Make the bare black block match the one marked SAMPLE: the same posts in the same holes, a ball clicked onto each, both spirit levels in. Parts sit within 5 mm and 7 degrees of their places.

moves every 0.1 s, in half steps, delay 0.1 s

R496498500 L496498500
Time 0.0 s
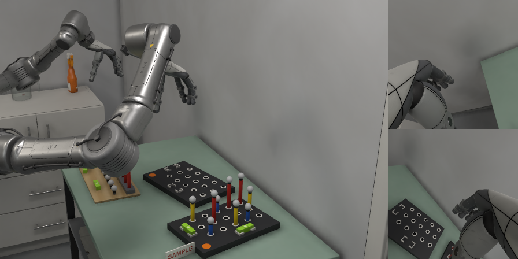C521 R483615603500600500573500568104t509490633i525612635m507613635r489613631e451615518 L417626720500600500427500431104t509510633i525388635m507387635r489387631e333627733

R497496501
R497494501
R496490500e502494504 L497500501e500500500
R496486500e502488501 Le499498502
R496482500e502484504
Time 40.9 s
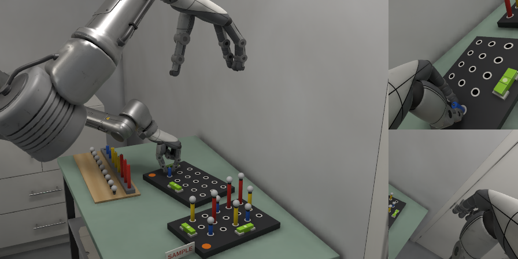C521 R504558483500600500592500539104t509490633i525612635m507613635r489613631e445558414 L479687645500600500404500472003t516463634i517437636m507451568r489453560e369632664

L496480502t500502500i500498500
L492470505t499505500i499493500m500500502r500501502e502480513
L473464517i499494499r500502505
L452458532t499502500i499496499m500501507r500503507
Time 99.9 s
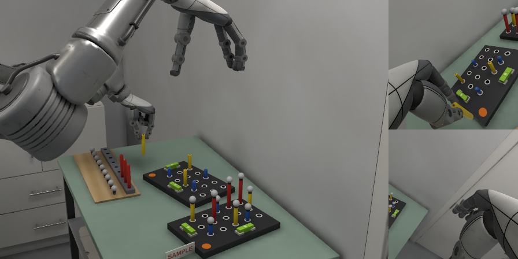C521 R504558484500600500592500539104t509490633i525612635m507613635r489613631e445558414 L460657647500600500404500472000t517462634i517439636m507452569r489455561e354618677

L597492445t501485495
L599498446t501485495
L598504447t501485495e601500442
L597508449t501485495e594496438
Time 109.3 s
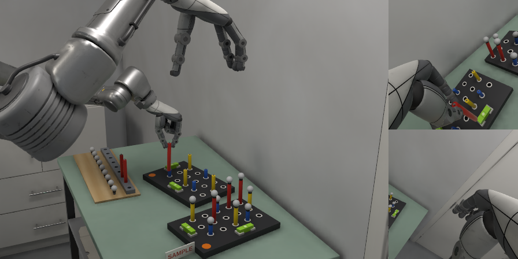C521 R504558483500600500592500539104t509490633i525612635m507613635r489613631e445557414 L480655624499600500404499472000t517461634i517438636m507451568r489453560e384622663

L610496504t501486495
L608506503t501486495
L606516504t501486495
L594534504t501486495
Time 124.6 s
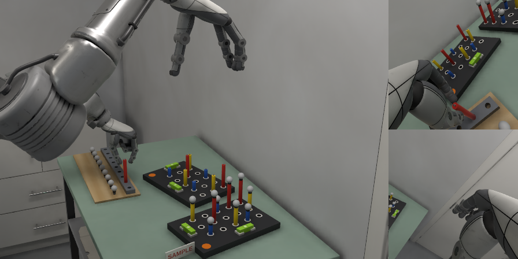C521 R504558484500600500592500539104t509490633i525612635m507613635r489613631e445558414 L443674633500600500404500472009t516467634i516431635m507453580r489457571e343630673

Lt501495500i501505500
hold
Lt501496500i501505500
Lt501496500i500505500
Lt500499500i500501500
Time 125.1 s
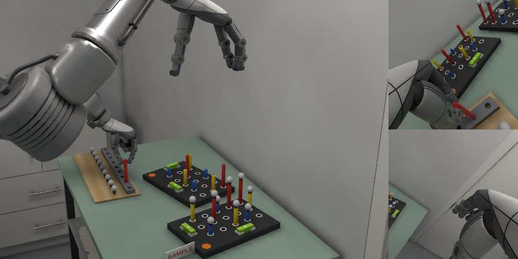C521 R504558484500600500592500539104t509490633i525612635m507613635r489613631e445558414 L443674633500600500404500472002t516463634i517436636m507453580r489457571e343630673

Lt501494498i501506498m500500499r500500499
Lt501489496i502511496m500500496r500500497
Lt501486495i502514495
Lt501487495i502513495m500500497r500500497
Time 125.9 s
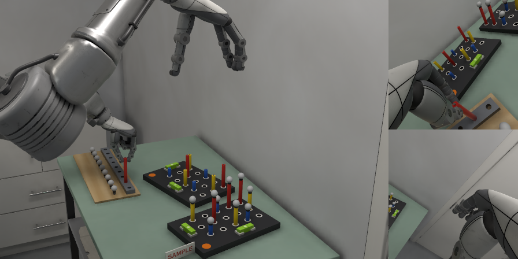C521 R504558484500600500592500539104t509490633i525612635m507613635r489613631e445558414 L443671633500600500404500472000t517461634i517438635m507453574r489457566e343629674

L559428499t500493498m500500497e574464505
L586440501t500492498m500499497
L602458502t500493498r500499499
L610474500t501492498i501508498
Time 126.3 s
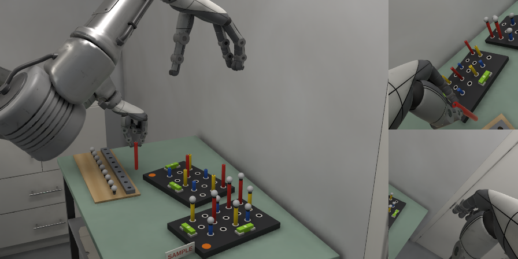C521 R504558484500600500592500539104t509490633i525612635m507613635r489613631e445558414 L455657633500600500404500472000t517461634i518438635m507452571r489456563e357622675

L610484500t500491497i501509497m500500499r500499499
L610492500t501489496i502511496r500499498
L610500500t501488496i502512496m500500499
L612508501t501486495i502513495m500500499e587488450
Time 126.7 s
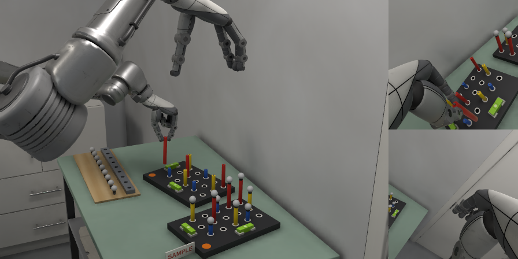C521 R504558484500600500592500539104t509490633i525612635m507613635r489613631e445558414 L479653633499600500404499472000t517461634i517438635m507452569r489454562e377620668

L611516502t501486495i502514495e583486445
L608524503t501486496m500500499e581490437
L600534501t501486496e575496431
L586548501t501486496e564502429
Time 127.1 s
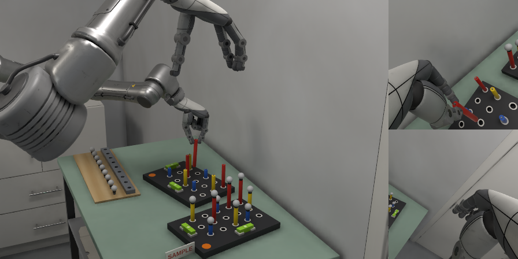C521 R504558483500600500592500539104t509490633i525612635m507613635r489613631e445557414 L501656633499600500404499472000t517461634i518438635m507452568r489454560e396616656

L558550501t501486495
L525544501t501486495
L502528504t501486495
L495516504t500489496i501512496r500499500
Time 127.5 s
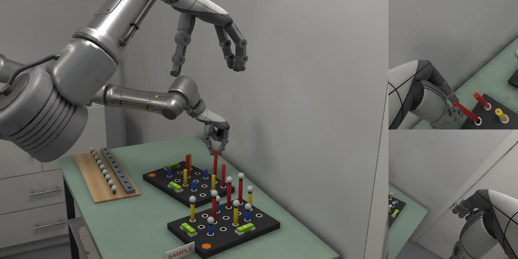C521 R504558483500600500592500539104t509490633i525612635m507613635r489613631e445557414 L518666633499600500404499472000t517460634i518438635m507451568r489454560e406617645

Lt500493498i500508498
Lt500494498i501506498m500500501r500500501
Lt500494499
Lt500494498m500500502
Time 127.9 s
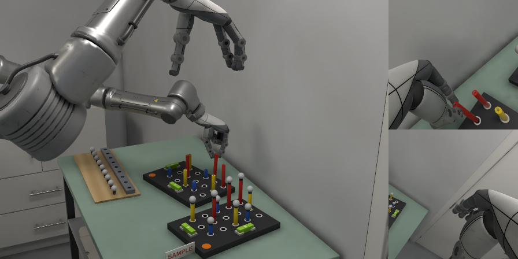C521 R504558484500600500592500539104t509490633i525612635m507613635r489613631e444557414 L517668633500600500404500472000t517461634i517438636m507452568r489453561e405618644

Lt500494498r500501501
L496502502
L496506502
L497508501
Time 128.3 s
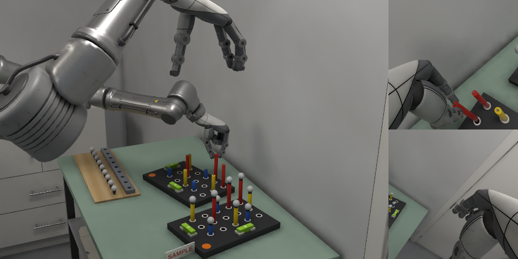C521 R504558483500600500592500539104t509490633i525612635m507613635r489613631e445557414 L518669633500600500404500472001t517461634i518438635m507452570r489454562e405619644

L497508501
L497508501
L496506502
L495506501t500493498i500507498
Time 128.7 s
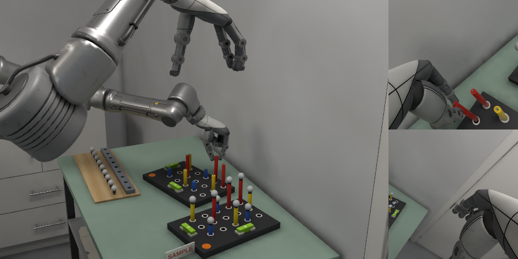C521 R504558483500600500592500539104t509490633i525612635m507613635r489613631e445557414 L518670633500600500404500472001t517461634i518438635m507452570r489455562e405619644

Lt501491498i501508498
L499498502t500490497i501510497m500500499r500499499
Lt501490497
Lt500490497m500500498
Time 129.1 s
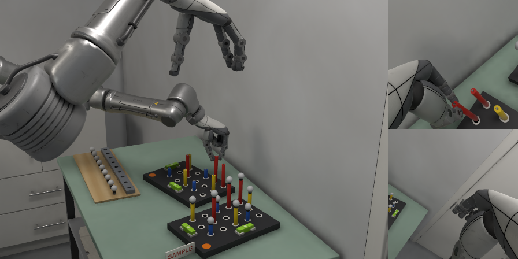C521 R504558483500600500592500539104t509490633i525612635m507613635r489613631e445557414 L518670633500600500404500472000t517461634i517438636m507452570r489454562e405619644

Lt501490497r500500499
L496500500t501490497
Lt500490497
L497498501t500488496i502512495
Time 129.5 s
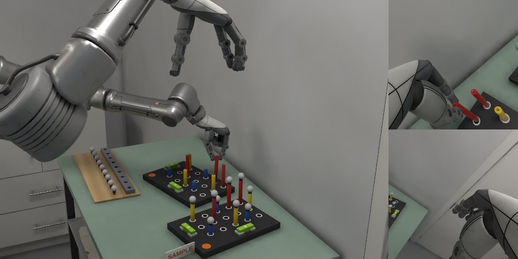C521 R504558483500600500592500539104t509490633i525612635m507613635r489613631e445557414 L518670633500600500404500472000t517461634i517438636m507452568r489454561e405619643

L497494501t501487496i503514495
L498488499t500488497i502512496
L497486501t500493498i501507498
L497488501t500494498i500506498m500500501r500500501
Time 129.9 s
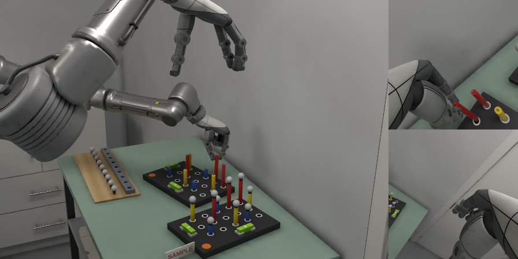C521 R504558484500600500592500539104t509490633i525612635m507613635r489613631e445557414 L518670633500600500404500472000t517461634i518438635m507452568r489454560e405619644

Lt500494498
Lt500494498m500500502
Lt500494498r500501501
Lt500494498
L495500501t500493498
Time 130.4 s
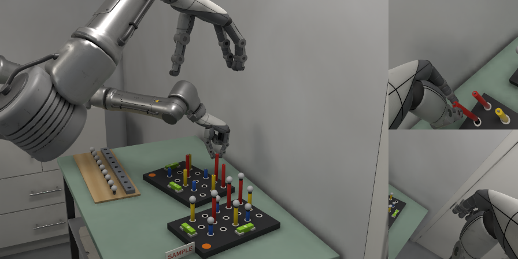C521 R504558483500600500592500539104t509490633i525612635m507613635r489613631e445557414 L518669633500600500404500472001t517462634i517438635m507452570r489454562e406618644

L492504502t500493498
L491506504t500493498
L491508504t500493498
L495510501t500493498
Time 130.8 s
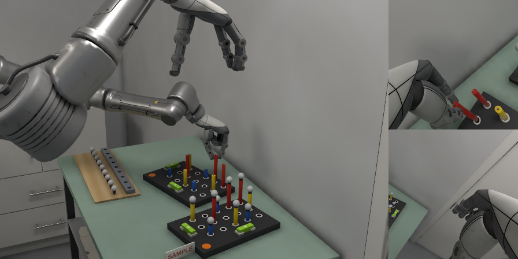C521 R504558483500600500592500539104t509490633i525612635m507613635r489613631e445557414 L517670633500600500404500472001t517461634i517438635m507452570r489455562e405619644

L497508501t499493498
L497506501t499493498
L497504501t499493498
Lt499493498
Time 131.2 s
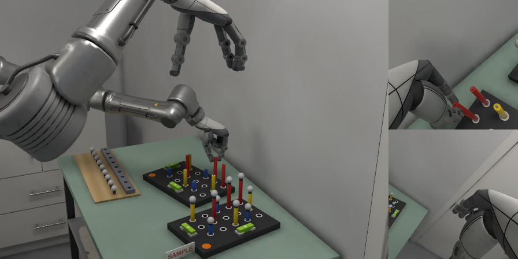C521 R504558483500600500592500539104t509490633i525612635m507613635r489613631e445557414 L517672634500600500404500472001t517461634i517438635m507452570r489455562e405620644

L497500501t499493498
Lt499494498
L495502501t499494498
L495506501t499493498
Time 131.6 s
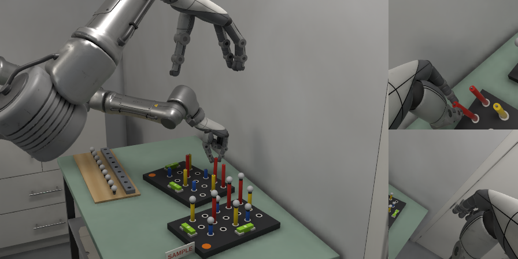C521 R504558483500600500592500539104t509490633i525612635m507613635r489613631e445557414 L517672634500600500404500472001t517462634i517438635m507452570r489455562e405620643

L495508501t499493498
L496510500t499493498
Lt499493498
Lt499493498
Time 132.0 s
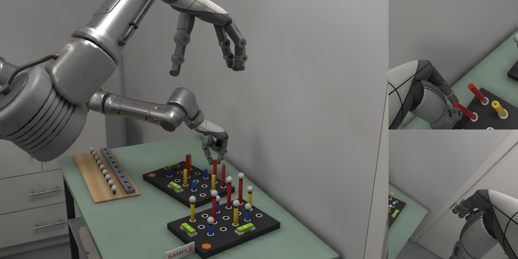C521 R504558483500600500592500539104t509490633i525612635m507613635r489613631e445557414 L517674634500600500404500472000t517461634i517438635m507452570r489455562e404621643

L496502502t499492498i501508498
Lt500491497i502509497m499500499r500499499
Lt500489497i502511496
L496502500t500487496i502513495
L494502499t500486496i502514495m500500499
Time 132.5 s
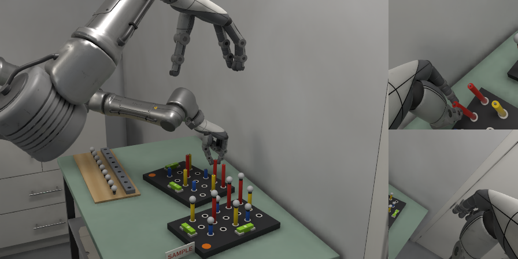C521 R504558483500600500592500539104t509490633i525612635m507613635r489613631e445557414 L517674634500600500404500472000t517461634i518438635m507452569r489454561e404621643

L491502499t500485495r500500499
Lt500486495
Lt500486495m500500499
L497502501t500486496
